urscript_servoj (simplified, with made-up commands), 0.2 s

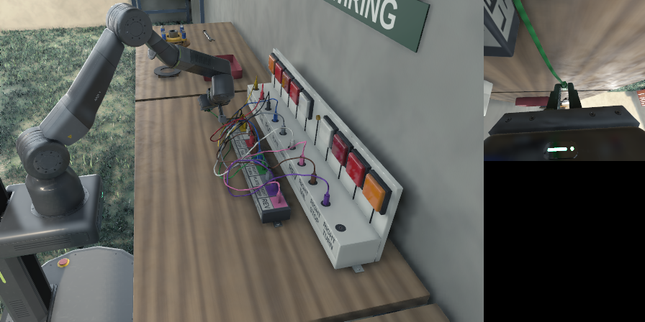R joints -23 52 64 53 65 76, 584 358 825, -15 72 -68, -98 -21 -1, 14. Torso joints 343. Base. Camera 407 -982 1520, 19 79 -58, 97 -23 0
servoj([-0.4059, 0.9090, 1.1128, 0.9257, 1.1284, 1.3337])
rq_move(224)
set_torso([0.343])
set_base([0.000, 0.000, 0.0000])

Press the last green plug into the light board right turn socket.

servoj([-0.4052, 0.8085, 1.2473, 0.8162, 1.1645, 1.2758])
rq_move(254)
